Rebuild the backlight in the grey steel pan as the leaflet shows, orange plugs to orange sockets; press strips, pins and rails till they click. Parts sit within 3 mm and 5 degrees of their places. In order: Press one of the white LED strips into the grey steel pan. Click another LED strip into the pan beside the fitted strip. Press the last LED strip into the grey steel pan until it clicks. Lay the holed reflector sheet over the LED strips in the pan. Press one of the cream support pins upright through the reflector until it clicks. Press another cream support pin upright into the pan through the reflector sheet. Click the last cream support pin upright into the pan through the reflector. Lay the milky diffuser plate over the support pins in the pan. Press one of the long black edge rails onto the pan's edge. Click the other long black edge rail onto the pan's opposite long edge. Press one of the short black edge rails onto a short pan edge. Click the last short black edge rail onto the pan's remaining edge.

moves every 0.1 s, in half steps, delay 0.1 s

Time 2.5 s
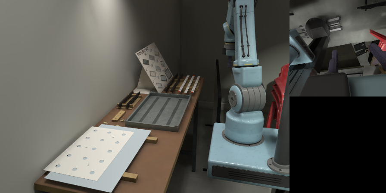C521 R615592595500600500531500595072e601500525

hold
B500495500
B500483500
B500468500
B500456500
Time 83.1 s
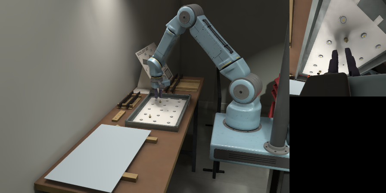C521 R515635595500600500587500549018e554522560

R431500417500474500500
R428500417500474500500
R429500418500474500500
R431502417500474500500
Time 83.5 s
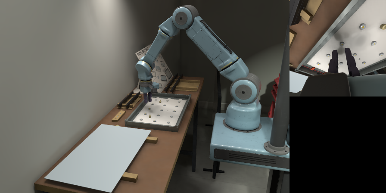C521 R501635579500600500577500564018e549523553

R431502417500474500500
R431500417500474500500
R431500417500474500500
R431500417500474500500
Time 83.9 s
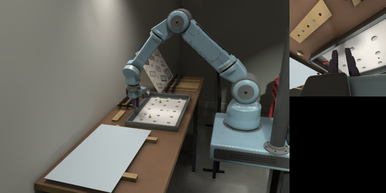C521 R486635561501600500563499578018e541526543

R430500415498474501500
R432500419498476501500
R436504423500476500500
R452520444500474500500
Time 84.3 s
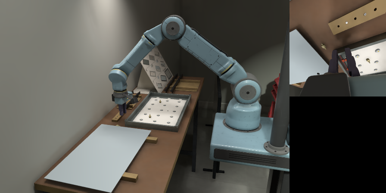C521 R471635542500600500546500589018e534532535

R474534467500476500500
R490526488500486500500
hold
hold
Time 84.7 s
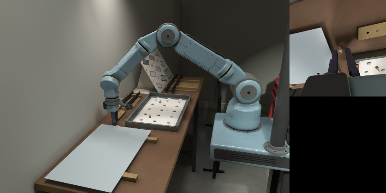C521 R464640533501600500531500595018e528539531

hold
R506512498500498500500
R512522496501494502500
R512524496
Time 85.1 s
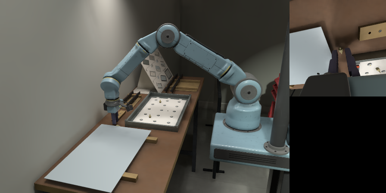C521 R465642533501600500530500595018e528539531

R510520497498498501500
R507516499
R503512503500498500500
hold
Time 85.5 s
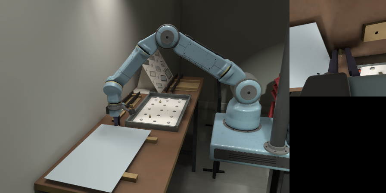C521 R466646533500600500528500596018e527540531

R498502501500500500491
R500500500
hold
R500500500
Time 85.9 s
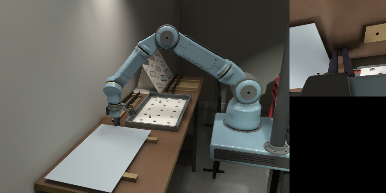C521 R466646533500600500528500596011e527540532

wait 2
R500496500
R500476500
R504454502500502500500
R520450512500514500500
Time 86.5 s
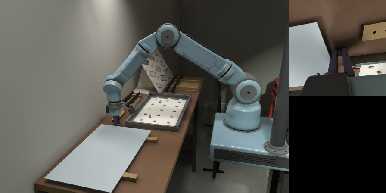C521 R466643533500600500528500596011e528539532

R540460521500530500500
R564476536500550500500
R585488545500564500500
R594494550500570500500
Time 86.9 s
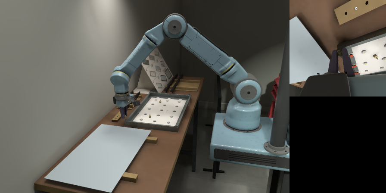C521 R477636539500600500554500584011e535529532

R593494549500568500500
R593496549500570500500
R593498549500570500500
R593500549500568500500
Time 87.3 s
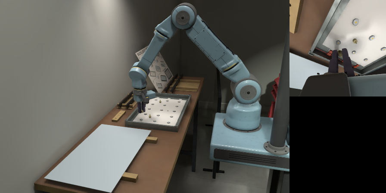C521 R498635550500600500590500544011e545520533

R594502550500570500500
R593502549498570501500
R589504547500568500500
R573512539499554498500
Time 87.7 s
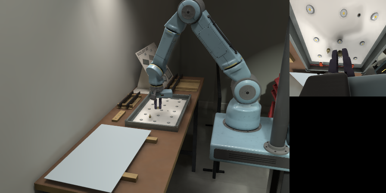C521 R518635561499600500600501492011e553514536

R551522528499538498500
R528534516500520500500
R508542504500506500500
R500536500
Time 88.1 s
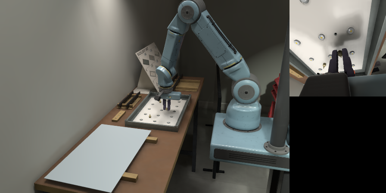C521 R528641566500600500595500468011e554515541

R500524500
R500510500
R499502498500500500507
R497502500
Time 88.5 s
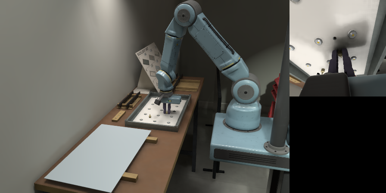C521 R528645566500600500595500468011e551518544

R496500501
R497494503
R498490501
R500490500
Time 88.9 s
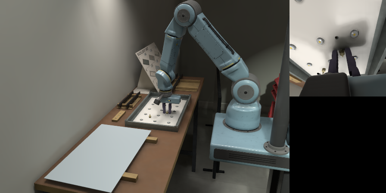C521 R527644566500600500595500468018e551518544

hold
hold
hold
hold
R500500500516500495500e484504461
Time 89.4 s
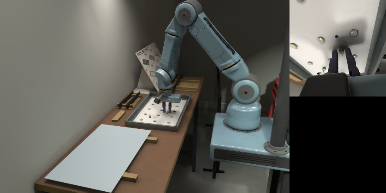C521 R527643566500600500595500468018e551517543

R500500500530500489500
R498500494534498488500e459516397
R499498498534498488500
R500496500535500490500e461532388
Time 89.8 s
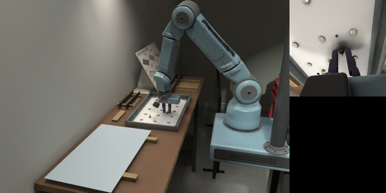C521 R527643566506598517595500468018e546519529

R500496497537500488500
R502498499537500488500e464554375
R499498498537500488500
R500502497525500493500
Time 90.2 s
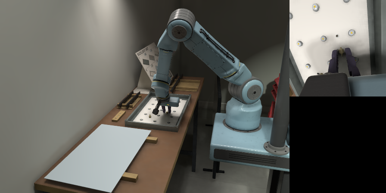C521 R528643566514590542595500469018e537528504

R502508496510500497500
R504510502
R500504500500500500491
hold
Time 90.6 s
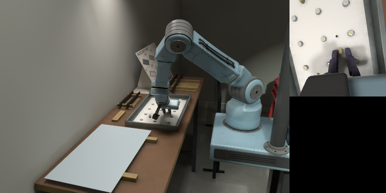C521 R528644566517584552595500469018e534535493

R500500500
hold
hold
R500502500500500500497
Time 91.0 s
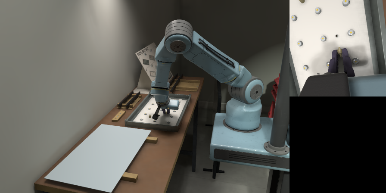C521 R528644566517584552595501469011e534535493

R500500500
R503482503
R504466505497500500500
R504472505483500504500
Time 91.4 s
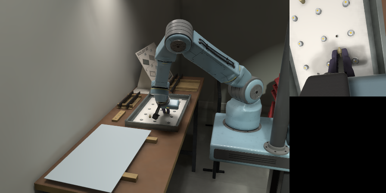C521 R528641566517584552595500469011e537532494

R502490506469500509500e533436602
R502498509462500513500e538440624
R502502506462500513500e540450624
R501502507462500513500e540462617
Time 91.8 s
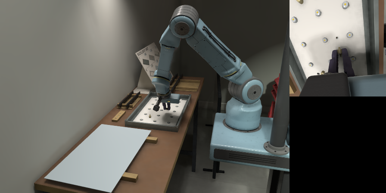C521 R529639567512593535595500469011e542522511

R501500507463500512500
R501500507466500512500e540482601
R501500507464500513500e535490592
R501500507459500513500e534498591
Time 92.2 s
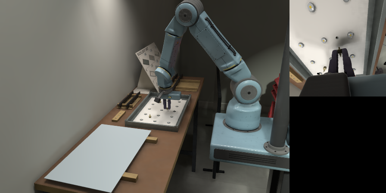C521 R529639568503600508595500468011e551515535

R502500509454500513500e530508589
R503500510453500515500e521516581
R502498509453500518500e512522575
R503496510445500521500e516532590
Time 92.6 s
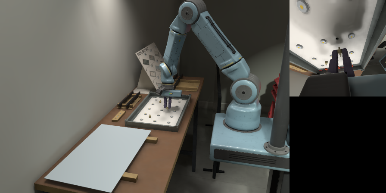C521 R529639570493597476595499468011e557517553

R503494513438500522500e524546606
R504494515437500520500e528558611
R503496513438500519500
R504502512447500517500
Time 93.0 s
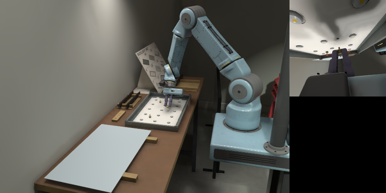C521 R529637573479575437595500468011e562526574

R505518509468500511500
R503526503
R500518500
R500506500
